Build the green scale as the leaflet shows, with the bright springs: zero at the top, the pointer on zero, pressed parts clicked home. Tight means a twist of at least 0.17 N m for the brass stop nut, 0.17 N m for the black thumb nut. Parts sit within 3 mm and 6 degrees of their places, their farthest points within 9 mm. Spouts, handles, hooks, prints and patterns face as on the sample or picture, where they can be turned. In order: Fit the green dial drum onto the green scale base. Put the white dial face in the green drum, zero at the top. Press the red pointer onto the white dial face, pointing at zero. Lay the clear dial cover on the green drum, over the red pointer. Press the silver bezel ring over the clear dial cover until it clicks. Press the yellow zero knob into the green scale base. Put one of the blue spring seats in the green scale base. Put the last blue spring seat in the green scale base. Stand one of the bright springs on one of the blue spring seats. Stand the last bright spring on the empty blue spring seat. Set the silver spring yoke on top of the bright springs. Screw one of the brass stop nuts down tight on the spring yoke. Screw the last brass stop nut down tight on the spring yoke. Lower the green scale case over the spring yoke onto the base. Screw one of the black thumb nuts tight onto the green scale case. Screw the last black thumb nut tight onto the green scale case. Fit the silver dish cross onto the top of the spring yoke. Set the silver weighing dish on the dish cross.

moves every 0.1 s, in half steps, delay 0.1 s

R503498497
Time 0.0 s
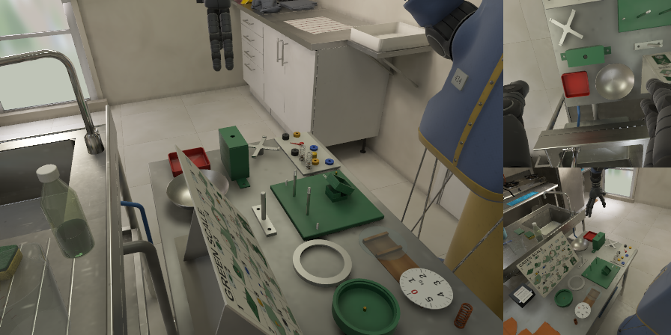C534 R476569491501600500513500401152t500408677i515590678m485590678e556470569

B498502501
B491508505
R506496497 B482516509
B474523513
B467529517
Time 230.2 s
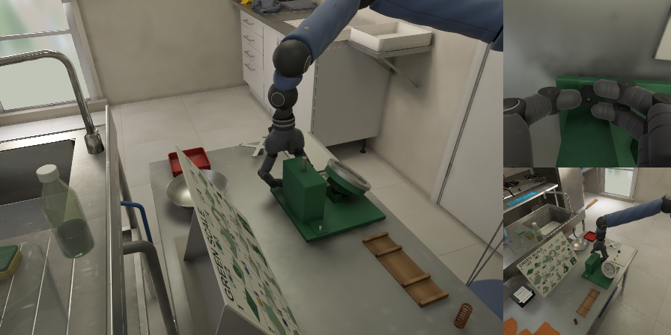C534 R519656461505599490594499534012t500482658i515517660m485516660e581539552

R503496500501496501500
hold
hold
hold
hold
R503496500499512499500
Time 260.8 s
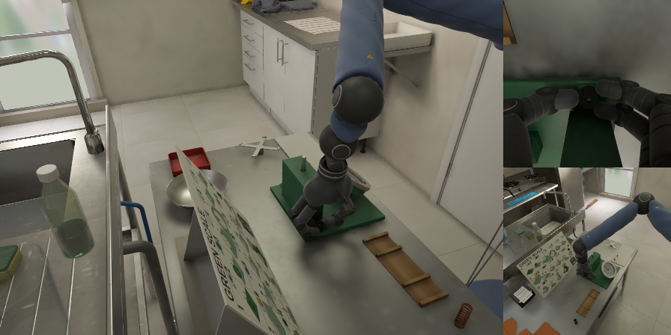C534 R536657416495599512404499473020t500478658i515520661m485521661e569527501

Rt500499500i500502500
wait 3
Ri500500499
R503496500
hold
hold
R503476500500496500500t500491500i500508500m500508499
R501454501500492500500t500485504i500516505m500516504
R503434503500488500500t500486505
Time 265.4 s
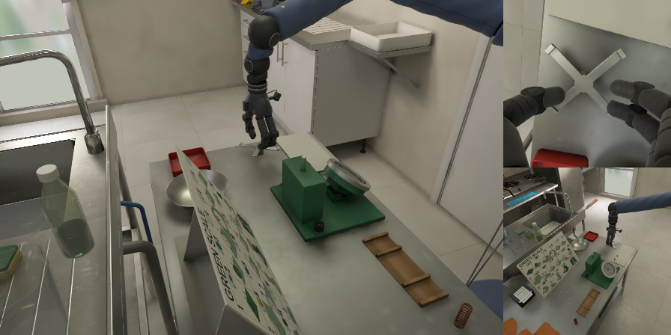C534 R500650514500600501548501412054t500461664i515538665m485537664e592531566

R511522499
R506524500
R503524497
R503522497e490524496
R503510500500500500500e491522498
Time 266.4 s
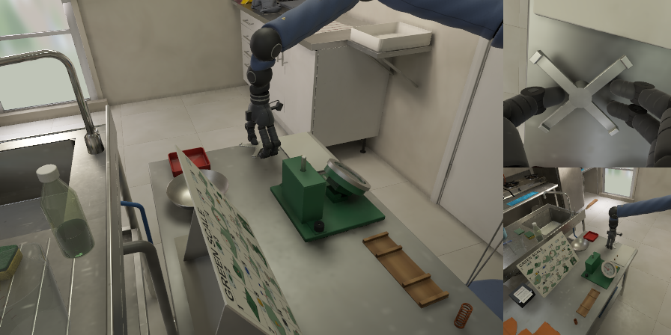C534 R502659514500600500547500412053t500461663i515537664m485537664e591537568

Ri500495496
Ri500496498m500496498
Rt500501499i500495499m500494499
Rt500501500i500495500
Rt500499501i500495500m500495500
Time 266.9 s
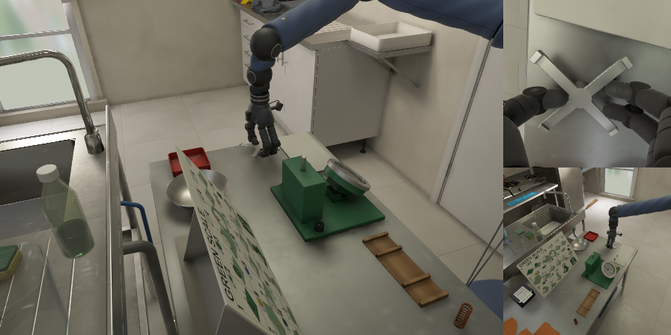C534 R502659514500600500547500412042t500465659i515530660m485529660e591537568

Rt500500501i500500499m500500499
Rt500503500i500499499m500498499
Rt500507498i500497498m500497498
R501494499t500507498i500496499m500496499
R503478497500496500500t500507497i500495499m500495499
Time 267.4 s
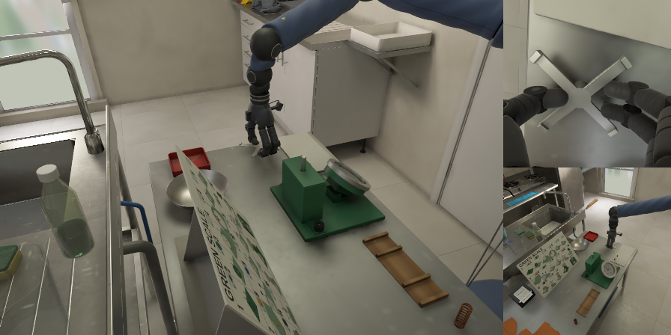C534 R501658514500600500547500412039t500467659i515529659m485529659e591536568

R505456494500492500500t500508496i500493498m500493498
R510438480500486500500
R517432464500478500500t500507497i500493498m500493498
R522438442500470500500
R527444425501466499500e490464467
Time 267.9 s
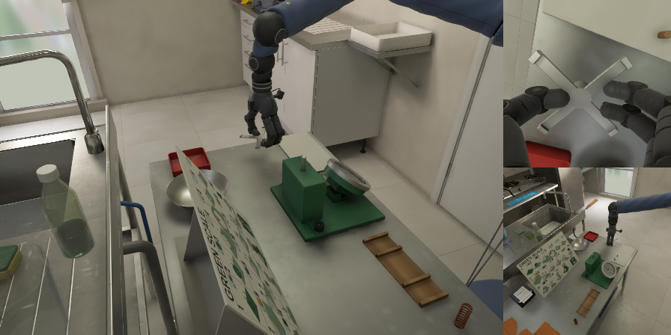C534 R504644506500600499562500422038t500467658i515528660m485528660e593530567

R531448415501460499500e487464461
R535446410500456500500e488466462
R536448412500454500500e489464461
R538446410500452500500e489462455
R538448410500450500500e489462452
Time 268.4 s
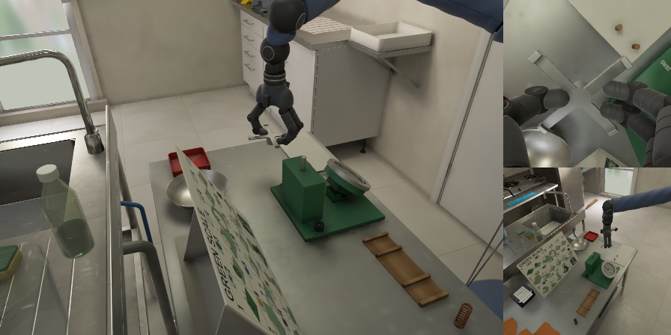C534 R513631482500600500589500454038t500467658i515528660m485528660e590518557

R536446409500450500500
R535448410500452497500
R535448410500452497500
R535448410500454500500e493462445
R535448410500456500500e496460445
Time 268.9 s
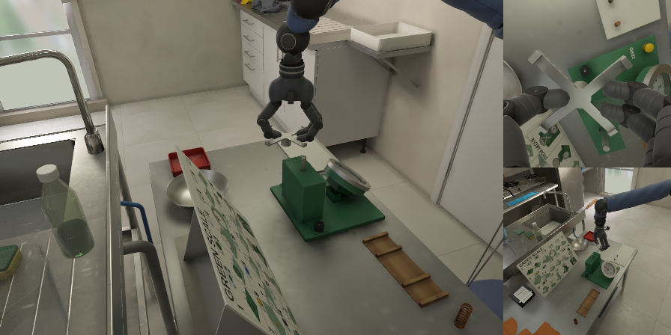C534 R522617458500600500600500499038t500467658i515528660m485528660e588507542

R535446413499458499500e494466444
R534450417499464499500e496470445
R528466431500474500500e496478453
R521482446500482500500
R512504468499488499500
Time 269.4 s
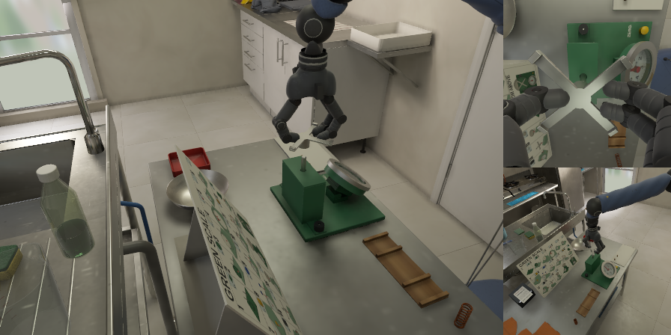C534 R530607437500600501596500529038t500467658i515528660m485528660e588498528

R508522485499492499500
R504518496
R504504498499498501500
hold
hold
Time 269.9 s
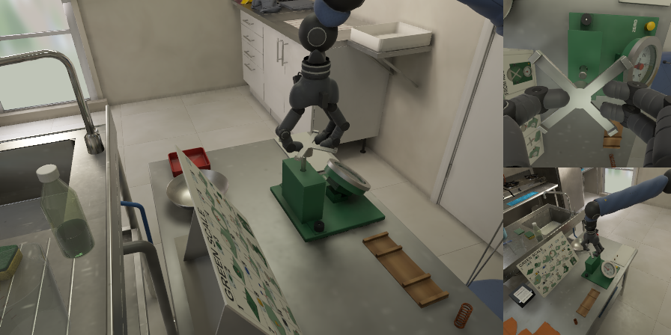C534 R530611435500600500594500533038t500467658i515528660m485528660e586500528

R499502510
R495510520499500501500
R497514519
R501514511
R502510504
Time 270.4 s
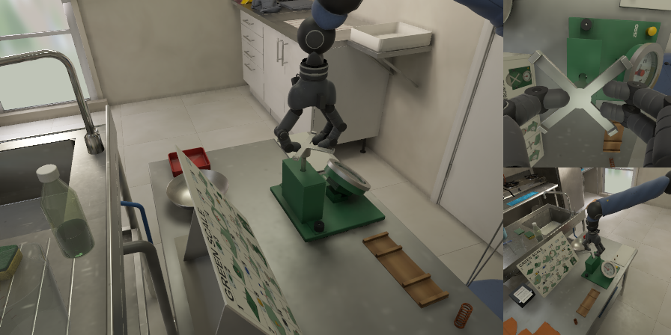C534 R529614439500600499594500533038t500467658i515528660m485528660e587502531

R503506500
R501502499
hold
hold
hold
R504504498
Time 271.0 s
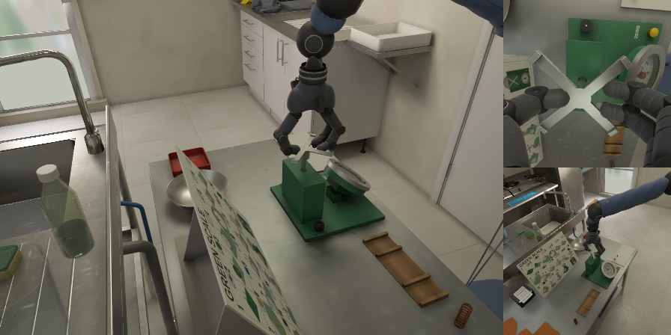C534 R529616439500600499594501533038t500467658i515528660m485528660e586503532

R504512498
R503514500
R503512500e496506499
R504506498
hold
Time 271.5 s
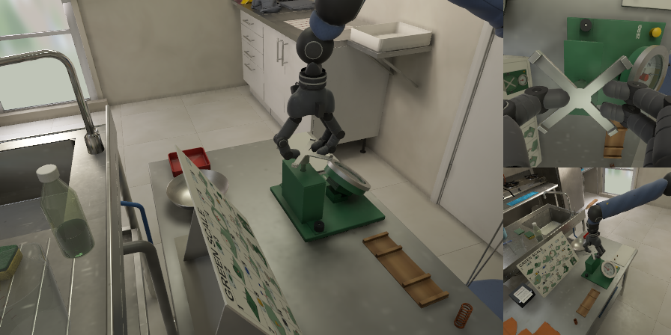C534 R529619440500600499594500533038t500467658i515528660m485528660e585504532

hold
hold
R501500499t500504498i500497499m500497499
R501502499t500501500i500499500m500499500
Rt500499500i500501500m500502500
R503494500t500497500i500503500m500503500
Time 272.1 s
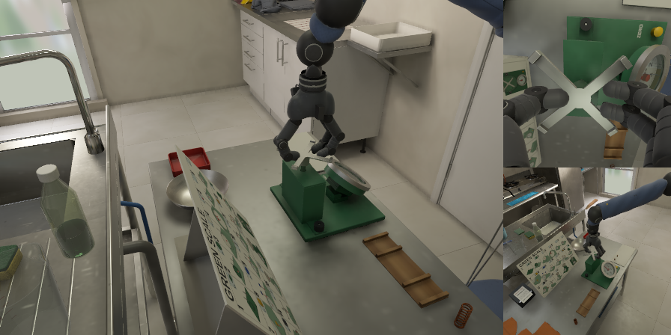C534 R529620439500600499594501533039t500466658i515528660m485528660e585505531

R503482500t500496501i500504500m500504500
R504470498i500504500
R504464498t500499500i500504500m500504500
R503466497
R501476499t500501499
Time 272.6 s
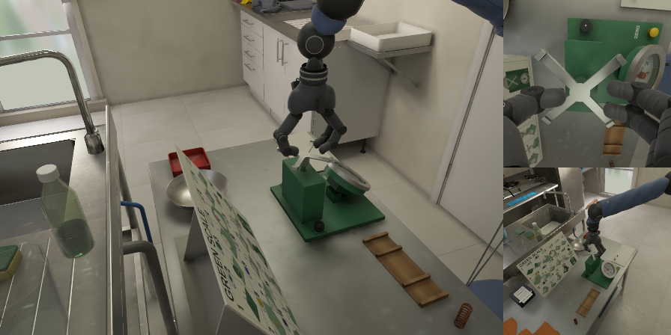C534 R530614440500600499594501533048t500463659i515533660m485533660e587502532

hold
Rt500501500
hold
hold
R503480497500498500500t500499503i500505506m500504506
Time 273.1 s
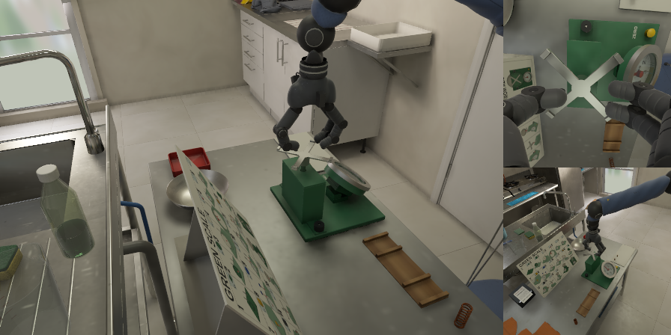C534 R529613440500600499594501533048t500464659i515534660m485534660e587501532

R501464499500496500500t500494511i500509516m500509516
R485460505501492501500t500482517i500520517m500520517
R464470513504488501500t500478514i500516510m500517510e503484479
R442492520504484501500i500514504m500514504e494494471
R429516525504482501500e483512471
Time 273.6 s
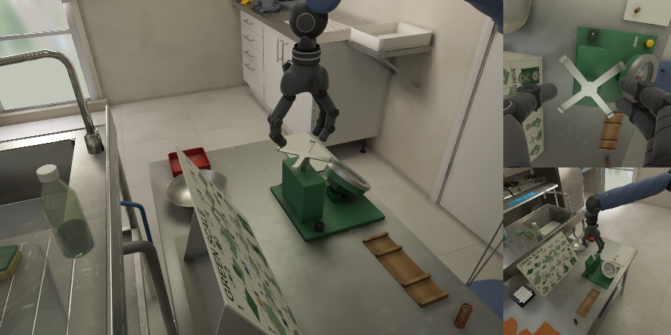C534 R523606442499600500592500540086t500445676i515553677m485554677e588498530

R422530530503482503500e479520470
R419534530504480504500t500499499m500502500
R419532530506476505500t500499500
R417532530506474505500
R416536527505476507500
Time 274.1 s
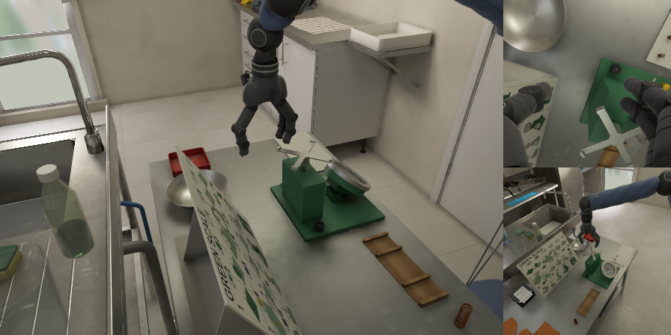C534 R501614450498600504581499558097t500439676i515559678m485559678e584501521

R416538527505476507500e467546465
R415538526506474505500e464558462
R413542524505476507500e464560459
R415546517505476507500e464570457
R420546508503478506500e463574448
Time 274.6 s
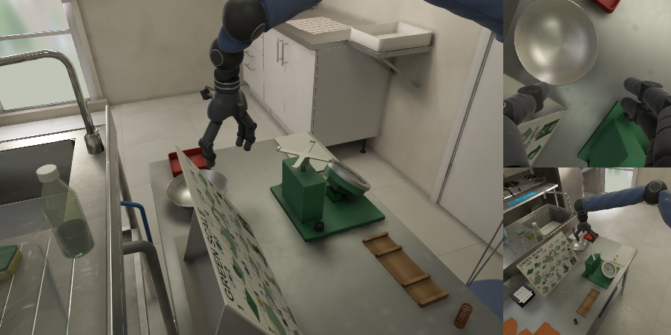C534 R474627458493600507564499577098t500439677i515559678m485559678e574516508

R423552496503480506500e464580438
R430554485503482506500e468584434
R445550483503486506500e475574438
R464538486503490506500e483558453
R482532490502494504500e489550477
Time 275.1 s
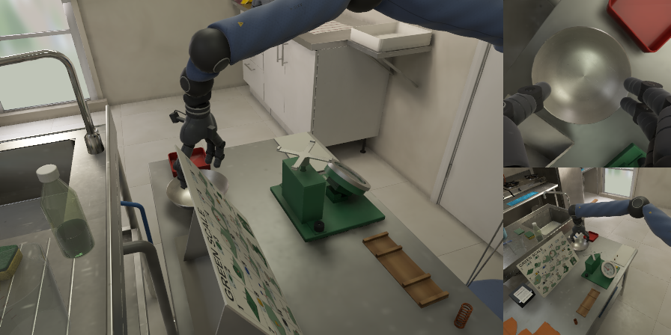C534 R458640456490599507552499585098t500439677i515559678m485559678e568530495

R496526496500496503500e490544491
R501518499500498503500e493532496
Re496522496
hold
hold
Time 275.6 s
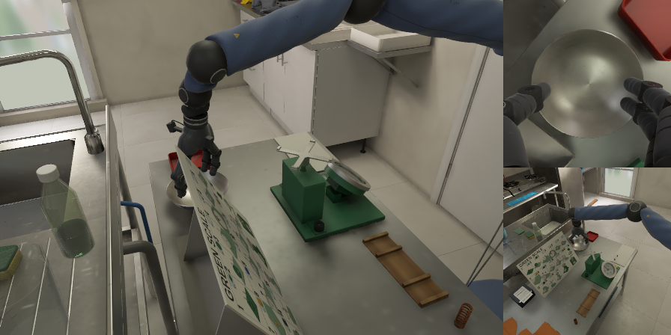C534 R456645455488599507550499586098t500439677i515559678m485559678e566537494

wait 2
Rt500497500i500504500m500503500
Rt500481499i500519499m500518499
Rt500462493i500540493m500539493
Rt500452485i500546487m500546487
Rt500460481i500541483m500542483
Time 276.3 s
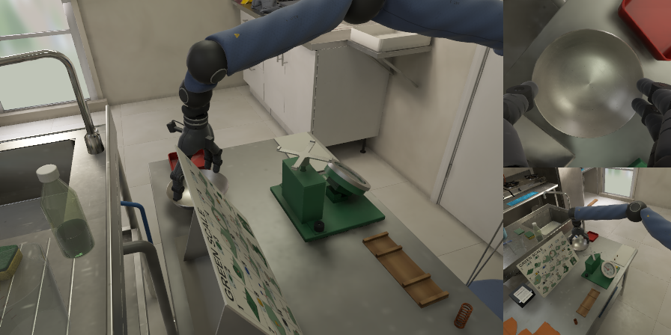C534 R456645455488599507550499586149t500413674i515585676m485585676e566537494

Ri500525487
Rt500489492i500513492m500513492
Rt500495496
Rt500495496
Rt500499498
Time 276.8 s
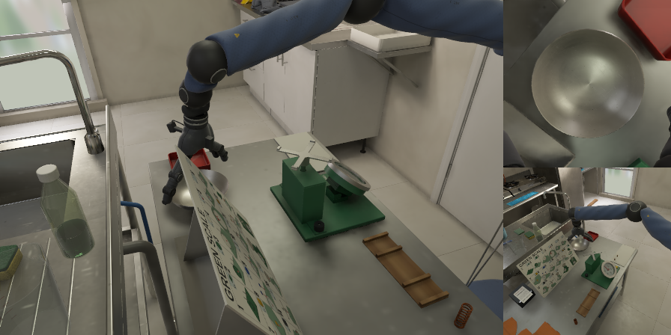C534 R456645455488599507550499586152t500382658i515618660m485618660e566537494

R503500500t500507506i500495503m500495503
R506514500i500488507m500494503
R508528500t500506505i500489507m500494503
R506534500t500506505i500496502m500495503
R504528498t500504503i500497502m500495504
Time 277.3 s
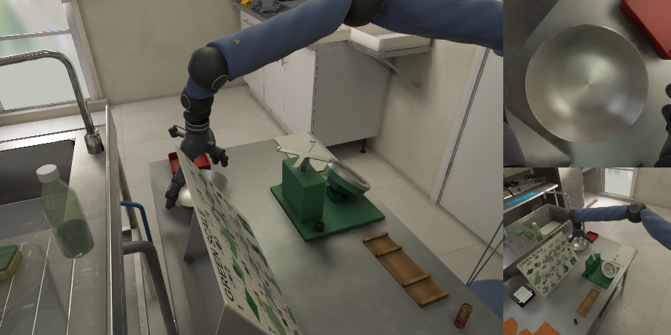C534 R457650455488599508550499586152t500388663i515609666m485612663e566539494

R504514498t500502501i500497502m500498501
Rt500507504i500492505m500494504
Rt500502501i500498501m500498501
Rt500506504i500496502m500494503
Rt500497499i500503498m500501500
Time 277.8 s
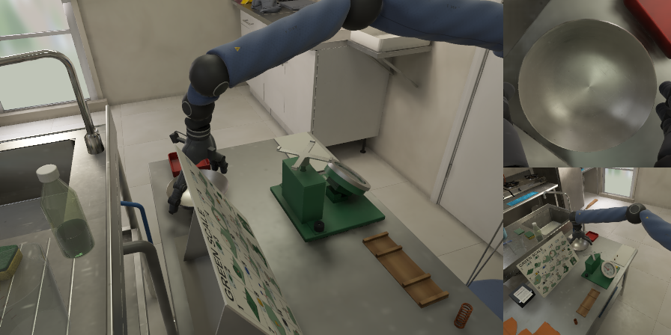C534 R457653455488599507550499586152t500394668i515604669m485606668e565541495

Ri500503498m500501500
Rt500501502i500498502m500499502
R503496500t500505504i500497503m500496504
Rt500507505m500495504
Rt500508505i500496503m500494504
Rt500507504i500495504m500493505
Rt500506503i500494503m500493504
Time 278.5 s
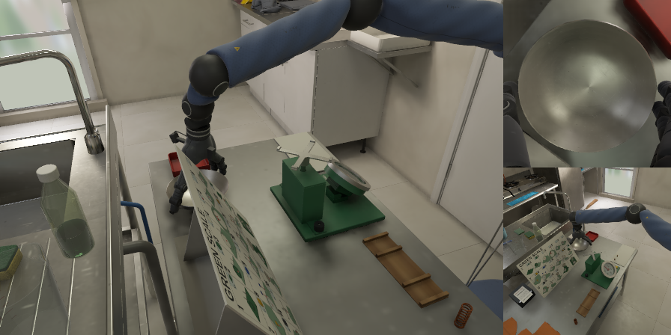C534 R457653455488599507550499586152t500400672i515601672m485601672e565541495

Rt500500499i500494504m500493504
Rt500498499i500493504m500497501
Rt500502501i500498501m500496502
Rt500508504i500497501m500495502
Rt500513505i500496501m500493503
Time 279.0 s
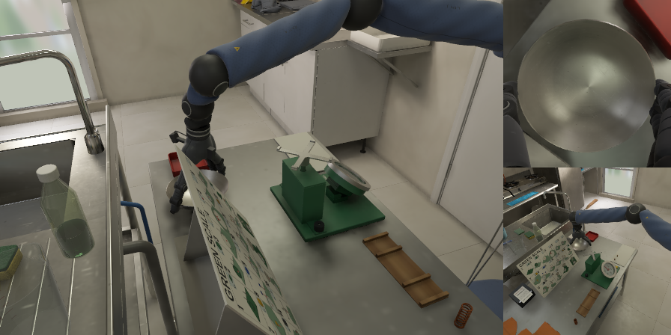C534 R457653455488599508550499586152t500401672i515596675m485597675e565541494

Rt500512505i500495502m500492503
R504488498500502500500i500493503m500491504
R504470498m500490504
R511448502500504500500
R524434506500508500500m500491504
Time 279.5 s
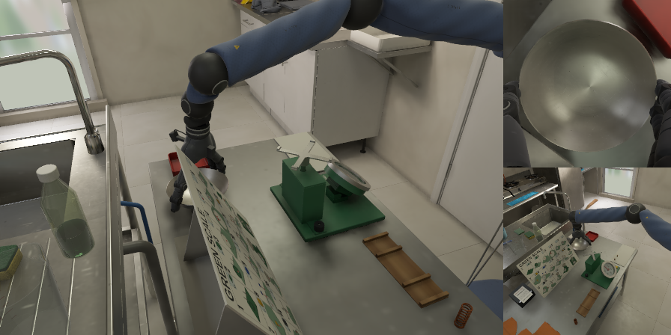C534 R457650455489599508551499586152t500403674i515596675m485597675e566538495

R536420511499514501500
R545412516500516500500
R552404514500518500500
R556406510501522499500
R564410504500522497500e524438519
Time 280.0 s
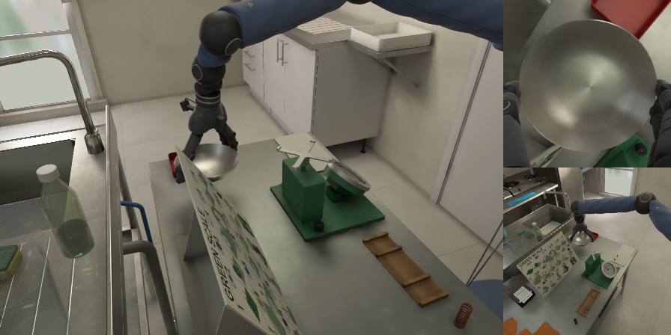C534 R466630458488599509561500579152t500403674i515596675m485597675e570526506

R571418496500522497500e529430515
R581424487501524499500e530434514
R589436478501526499500e530440511
R593448471500526497500e531440504
R594458464500524497500e530446500
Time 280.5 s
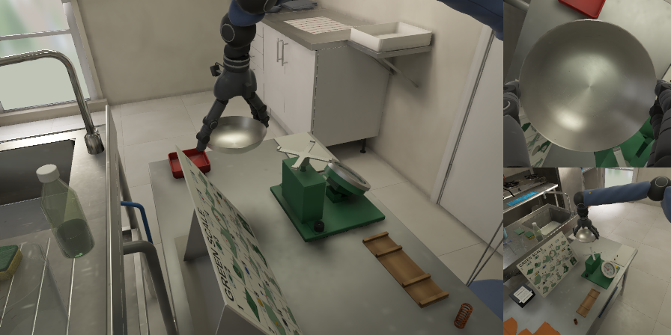C534 R488608455490599512579500561152t500403674i515596675m485597675e582503515

R597464458500522497500e529448494
R600470455500522497500e528452493
R597474455500522497500t500511505i500494503e520466496
R592476454500520497500e522464490
R584480460500516497500e525462485
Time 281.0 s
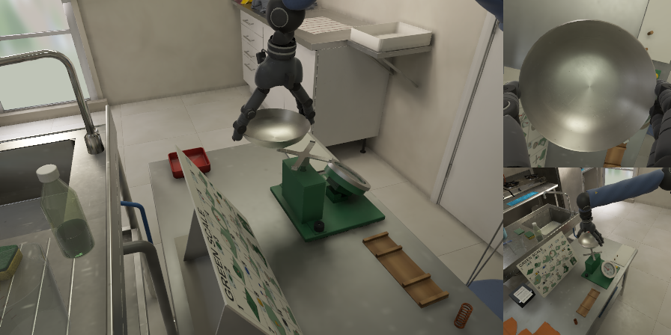C534 R514600445493599513590501543152t500404674i515596675m485597675e590489516

R576486463500512497500e516474488
R554502473500510497500
R526524486500508497500
R506530497
hold
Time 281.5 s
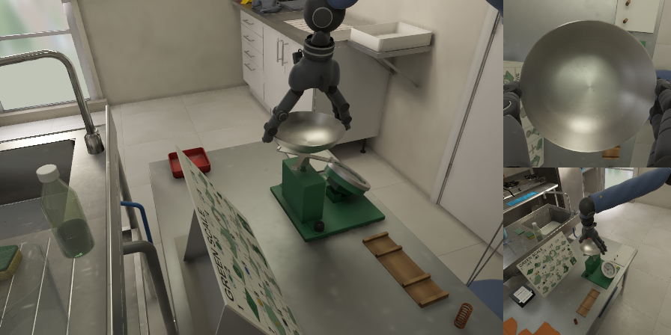C534 R528601438495599514594500534152t500404674i515597675m485597675e592486515

hold
hold
hold
hold
R501508499500500503500
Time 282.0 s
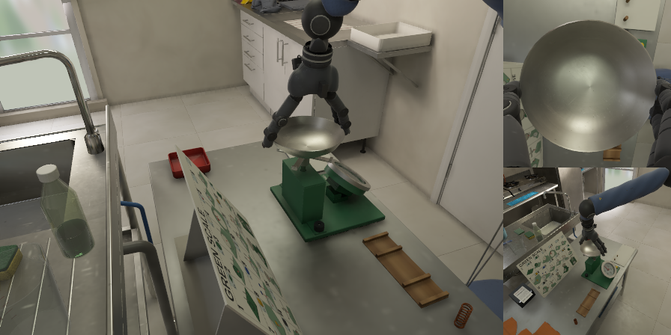C534 R527603438496599514594499534152t500404674i515597675m485597675e591487515

R501516499499500504500
R501518499
R503512500500500503500
R504506498
Ri500494502
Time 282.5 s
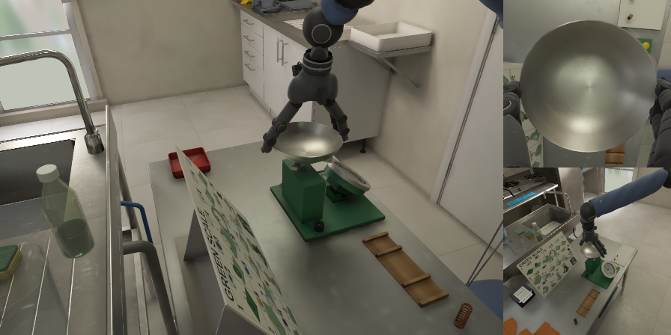C534 R527607438493599514594502534152t500404674i515597675m485597675e590489516

hold
hold
hold
R501498499t500509503i500496502m500493503
R501500499t500503502i500498501m500497502
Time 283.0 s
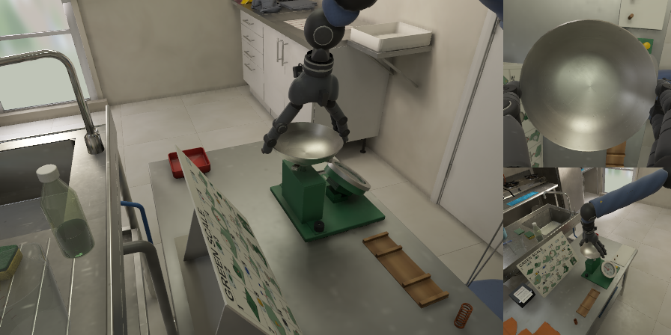C534 R527607438493599514594502534152t500404674i515597675m485597675e590489516

Rt500499500i500501500m500501500
R504496498t500498499i500502499m500502499
R503486500t500497498i500503498m500503498
R504472501t500496497i500504497m500504497
R509452508t500489492i500510492m500510492
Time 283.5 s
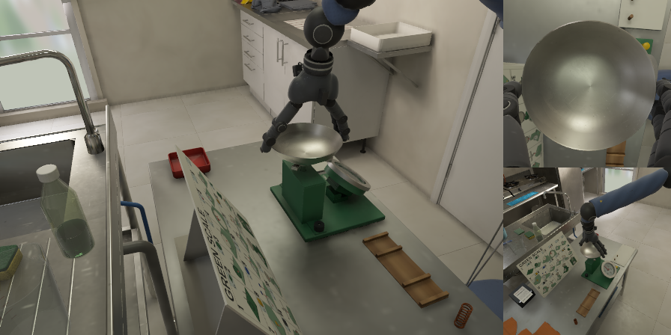C534 R527605438493599514594502534152t500400672i515600673m485601673e591488516

R515440516m500508493e523474513
R521442530m500506495e527474527
R529454542i500503498e525482541
R533464554e525488550
R533472554e533478544
